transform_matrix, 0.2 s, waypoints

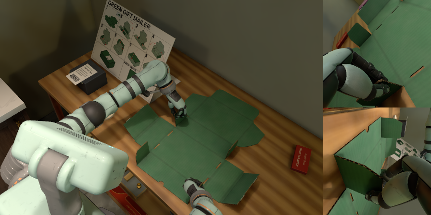R 440 -68 878, 70 1 -71, 3 100 5, 0, tips 13 32 104, 17 42 105, 6 42 104. L 621 178 879, 0 -1 -100, -8 100 -1, 1, tips 13 -30 105, 18 -43 106, 4 -44 106. Base. Camera -9 -312 1865, 48 44 -76, 66 -75 -1
right matrix: -0.709 0.032 0.705 0.440 0.056 0.998 0.011 -0.068 -0.703 0.048 -0.709 0.878; gripper: 0.000; thumb: 0.013 0.032 0.104; index: 0.017 0.042 0.105; middle: 0.006 0.042 0.104
left matrix: -0.996 -0.084 0.001 0.621 -0.084 0.996 -0.008 0.178 0.000 -0.008 -1.000 0.879; gripper: 0.001; thumb: 0.013 -0.030 0.105; index: 0.018 -0.043 0.106; middle: 0.004 -0.044 0.106
base: 0.000 0.000 0.000

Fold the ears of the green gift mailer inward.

right matrix: -0.708 0.032 0.705 0.440 0.058 0.998 0.013 -0.068 -0.703 0.050 -0.709 0.878; thumb: 0.017 0.061 0.089; index: 0.015 0.022 0.095; middle: 0.004 0.032 0.100
left matrix: -0.996 -0.084 0.001 0.621 -0.084 0.996 -0.007 0.178 0.000 -0.007 -1.000 0.878; gripper: 0.000; thumb: 0.016 -0.056 0.092; index: 0.016 -0.026 0.097; middle: 0.004 -0.037 0.101
